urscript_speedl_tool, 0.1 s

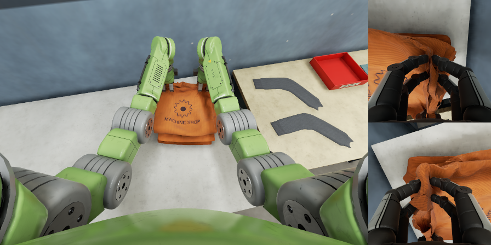R 93 681 543, 0 99 11, 1 11 -99, 3, tips 19 -11 145, 18 8 144, -18 8 145, -18 -9 145. L -78 680 542, 0 99 11, 0 -11 99, 2, tips 18 9 145, 18 -8 145, -18 -8 145, -18 9 145. Base. Head 0 63. Camera 810, 0 89 45, 100 0 0

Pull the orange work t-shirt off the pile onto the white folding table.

speedl(in_tool([0.002, -0.004, 0.007, 0.00, 0.00, 0.00]), a=5) # right
rq_move(255) # right
set_thumb([0.000, 0.000, 0.000]) # right
set_index([0.000, 0.000, 0.000]) # right
set_middle([0.000, 0.000, 0.000]) # right
set_ring([0.000, 0.000, 0.000]) # right
speedl(in_tool([-0.001, 0.004, 0.007, 0.00, 0.00, 0.00]), a=5) # left
rq_move(255) # left
set_thumb([0.000, 0.000, 0.000]) # left
set_index([0.000, 0.000, 0.000]) # left
set_middle([0.000, 0.000, 0.000]) # left
set_ring([0.000, 0.000, 0.000]) # left
set_base([0.000, 0.000, 0.00])
set_head([0.00, 0.00])
